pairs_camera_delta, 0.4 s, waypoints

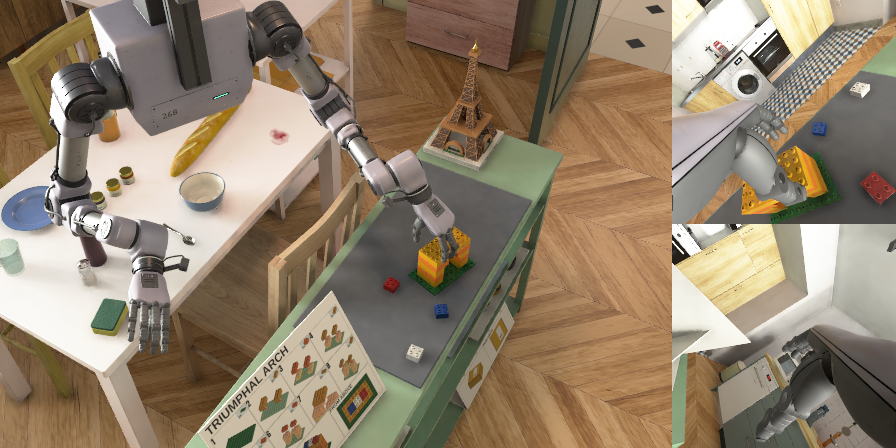R -364 235 1520, -10 99 4, 38 7 -92, 96, tips 15 -12 123, 26 105 124, 5 106 125, -16 106 122, -40 102 103. L 240 59 1897, 3 69 73, -74 -48 48, 76, tips 15 -1 124, 25 -93 125, 5 -92 125, -11 -40 66, -27 -37 59. Base. Camera 2356, -3 -69 -72

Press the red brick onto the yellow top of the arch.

R: position x=+0 y=+0 z=+0 rotation rx=+0.1 ry=+0.0 rz=-0.1 | L: position x=-1 y=+1 z=+0 rotation rx=-0.1 ry=-0.1 rz=+0.1 thumb thumb_x=+0 thumb_y=+0 thumb_z=+0 index index_x=+0 index_y=+0 index_z=+0 middle middle_x=+0 middle_y=+0 middle_z=+0 ring ring_x=+0 ring_y=-1 ring_z=-1 little little_x=+0 little_y=+0 little_z=+0 | base forward=+56 left=-53 turn_left=+6.0
